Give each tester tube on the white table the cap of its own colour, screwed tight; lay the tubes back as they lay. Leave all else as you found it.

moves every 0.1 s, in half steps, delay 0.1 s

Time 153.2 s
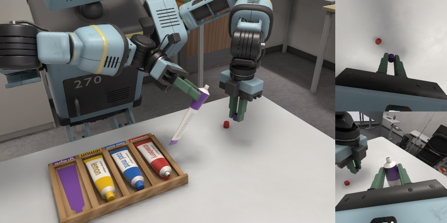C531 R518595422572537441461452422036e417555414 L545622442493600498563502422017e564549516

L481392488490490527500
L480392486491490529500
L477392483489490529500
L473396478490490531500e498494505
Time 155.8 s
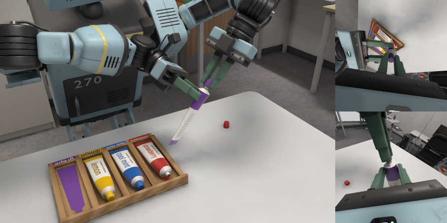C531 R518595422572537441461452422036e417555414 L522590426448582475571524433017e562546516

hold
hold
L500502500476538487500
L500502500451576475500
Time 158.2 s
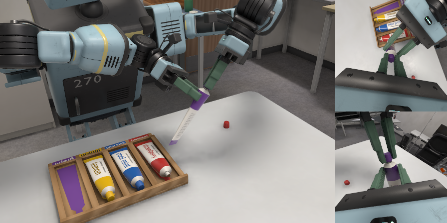C531 R518595423572538441461451422036e417554414 L522590425448582475507533594017e569570509

L501504502441594470500e501522491
L501504502441594472500
L501504502441594472500
L501502502444590473500
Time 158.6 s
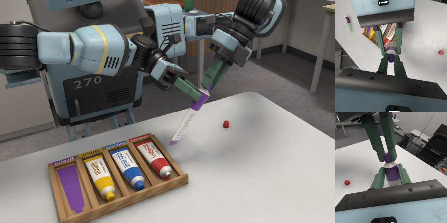C531 R518595423571538441461452422036e417555414 L522590425448582475568557546017e569574508

L501504502459566478500
L501504502482532490510e502492506
Re500500500 L501504502515480505508e501470515
L501502502541436520500
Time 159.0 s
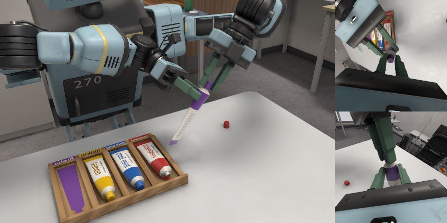C531 R518594422572537441461452422036e417555414 L522591425448582476584554505027e569575508

L501498502554416526500
L500498500558412526500
L502498499558410526500
L500498500558410526500
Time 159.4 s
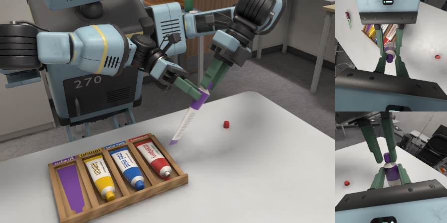C531 R518594422572537441461452422036e417555414 L522591426448582476549552570025e569569510

L501498502558412526500e498484507
L500498500556412527500
L500500500556412527500
L500498500558410526500e498486505
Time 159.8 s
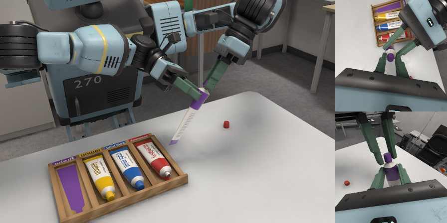C531 R518595422572537441461452422036e417555414 L522591426448582475484519597025e569565512

L500498500558410526500
L500500500555416525500
L500498500539440520500e499492503
L500500500518470509484
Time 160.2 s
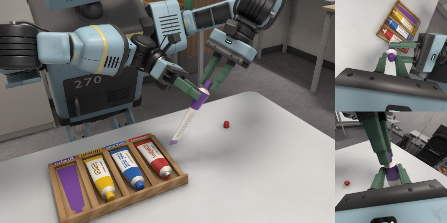C531 R518595422572537441461452422036e417555414 L522590426448582476430476568025e568561513

L500502500487520494500
L500502500459564480500
L500500500445586475500
L501500502441590472500e504522492
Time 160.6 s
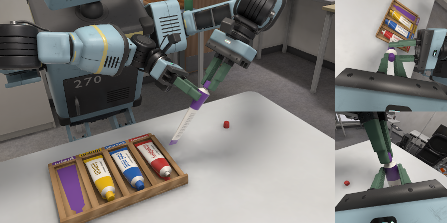C531 R518595422572537441461452422036e417555414 L522590426448582475447492584016e568562512

L500500500441590472500
L498500501444590473500
L499500503444588473500
L499502503444588473500e503526490
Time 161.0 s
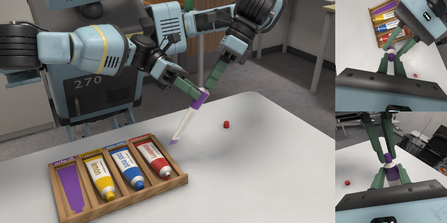C531 R518595423572537441461452422036e417555414 L522590425448582475512535593016e569566511

L499502503444590473500
L501502502444590473500
L501502502444590473500
L499502504446586474500
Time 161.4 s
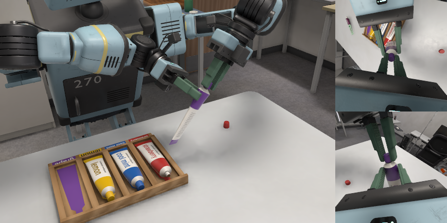C531 R518595423572537442462451422036e417555414 L522590425448582475569557544016e569571509

L501502504461562480500
L501502504479536488500
L501502504492516494500
hold
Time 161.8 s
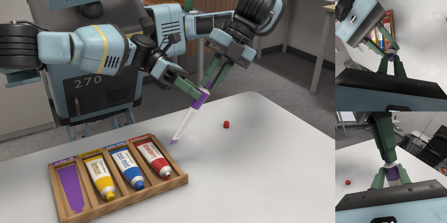C531 R519595423572537442462451421036e417555414 L522590425448582475585553499016e569572509

hold
L500500500500500500500
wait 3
L501502504527464510510
L502504506550428521508
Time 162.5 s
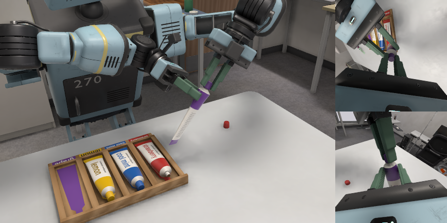C531 R518595423572537441462451422036e417555414 L522590425448582474585553497016e569573509

L501500502558412526500
L500500500556410527500e499488504
L500500500556412527500
L500500500558412526500
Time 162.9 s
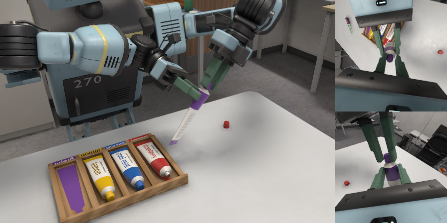C531 R518595422572537441461452422036e417555414 L522591426448582475557554562024e569569510

L500500500558412526500
L498500501556412527500
L500500500556412527500e498484507
L500498500558412526500
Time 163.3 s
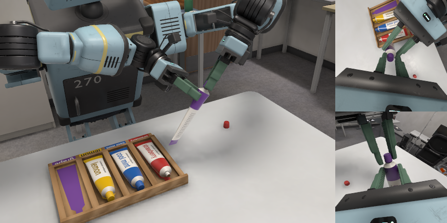C531 R518595422572537441461452422036e417555414 L522591426448582475494525597024e569565511

L500500500558412526500
L498500501556412527500e498486505
L498500501556412527500
L500500500556412527500
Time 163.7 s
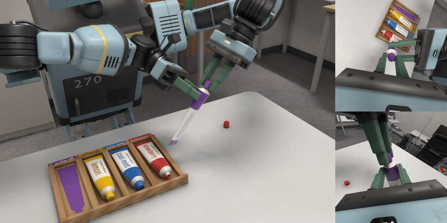C531 R518595422572537441461452422036e417555414 L522591426448582475435480573024e568561513

L500498500558412526500
L500500500558412526500
L500500500556412527500
L500500500556412527500
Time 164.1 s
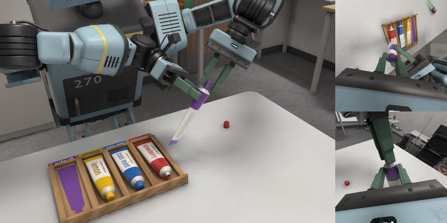C531 R518595422572537441461452422036e417555414 L522591426448582475415447505024e567556514

L498498501556412527500e492480503
L498498501558412526500
L500500500558412526500
L500500500556412527500
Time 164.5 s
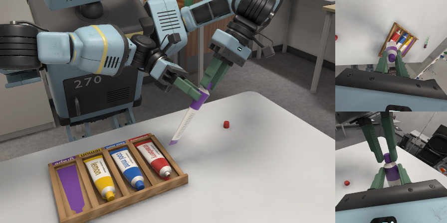C531 R518595422572537441461452422036e417555414 L522591426448582475447446434024e565552515

L500500500556412527500
L500500500553416524500
L500500500540440518500e496492499
L498500501518472509484e508516497
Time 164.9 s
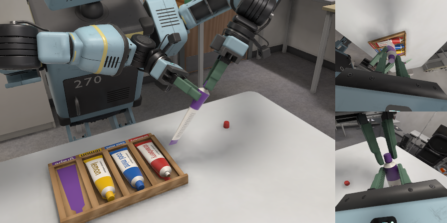C531 R518595422572537441461452422036e417555414 L522591426449582475510477403024e562545516

L500500500487520494500e520540495
L501500502459564480500
L501500502445584475500
L501502502444588473500
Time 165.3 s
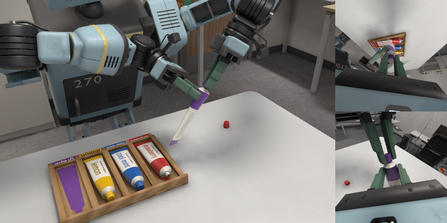C531 R518594423572537441461452422036e417555414 L522590425449582475501471404017e565551515

L500500500444588473500
L500500500444588473500
L501502502444588473500
L501502502444588473500e508528493
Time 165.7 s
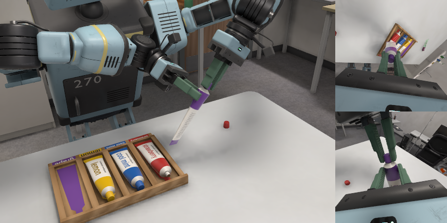C531 R518595423572537441461451422036e417555414 L522591425449582474439444443017e567556514

L501502502444588473500
L501502502444588473500
L501500502446588472500
L501500504446588472500
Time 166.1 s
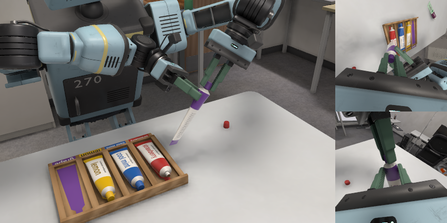C531 R518595423572538441462451422036e417555414 L522591425448582474415451517017e568561513

L501502502444588473500
L503502503444588473500
L503502503446588472500
L503502501446588472500
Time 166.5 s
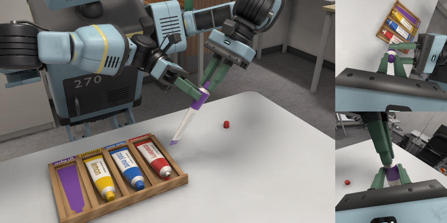C531 R519595423572538441462451422036e417555414 L521591425448582475441487580017e569564512

L503502501444588473500
L503502501444588473500e503526490
L503502503446588472500
L503502501446588472500
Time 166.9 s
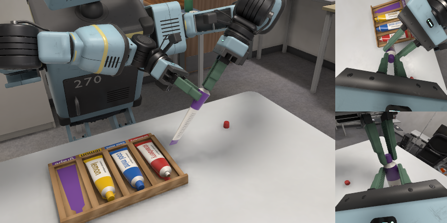C531 R519595423572538441461451422036e417555414 L521591425448582475503531595017e569568510

L503502501444588473500
L503502501446584474500
L503502501457568479500
Re498498501 L503500501471548485500e499488504
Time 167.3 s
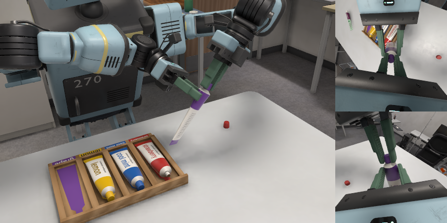C531 R519595423572538441461452422036e417555414 L521591425448582475562556555017e569571509

L503500501486524490500
L501500502494508496500
hold
hold
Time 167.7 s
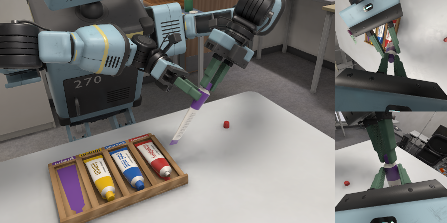C531 R518595423571537441461451422036e417555414 L521591425448582475575557532016e569570510

L500500500500500500500
hold
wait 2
L501500502500500500514
hold
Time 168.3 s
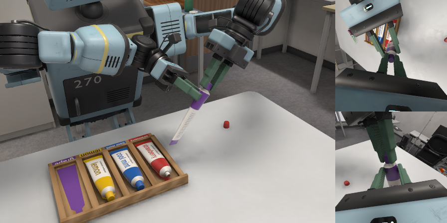C531 R518595423571537441461451422036e417555414 L521591425448582475575558533016e569570510

hold
hold
hold
L508488504499502498500
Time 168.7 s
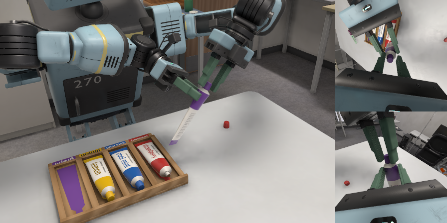C531 R518595422572537441461452422036e417555414 L522591426448582475575558533030e569570510

L518474509
L531454515500502500500
L541438520
R486500490505504502500 L539436520
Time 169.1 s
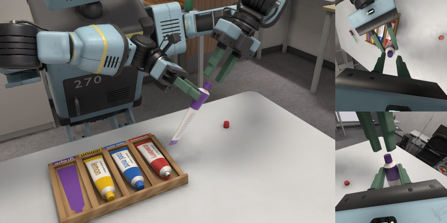C531 R518595422572537441461452422036e417555414 L526584428448582475576557531030e569568511

R469502477515510505500 L533446516502498499500
R451504462522516509500 L518468509520470508500
R442506455525520510500 L505488502543434521500e498488507
R437506452525522512500 L500500500556414527500e498488507
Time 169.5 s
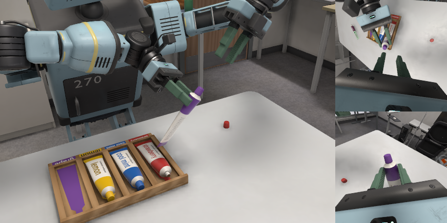C531 R511595417565548440456459420036e412554412 L532574430448582475567556548030e569563513

R437508452527522512500 L500500500559410528500
R435510455527522512500 L500500500560408528500
R435512453527522512500 L500498500560408528500e498488505
R434514455527520512500 L500500500560408526500
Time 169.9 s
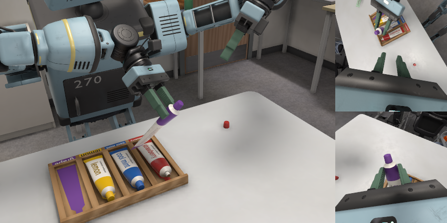C531 R497598407550565443446471421036e401554407 L532574430448582476506532594030e568560514

R434518455527520512500 L500500500558408526500
R434522455527522512500 L498500501559408528500
R434524457527522512500 L498500501559408528500
R433526460528520514500 L500500500560408528500
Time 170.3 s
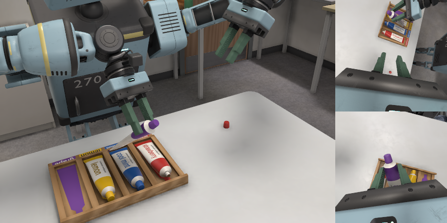C531 R483602397536579451436483425036e390556404 L532574431448582475441487580030e567556516

R432528462528520514500 L500500500560410528500
R432530462527522512500 L500500500559410528500e496486506
R434532464527522512500 L500500500559408528500
R436534467527522512500 L500500500559408528500
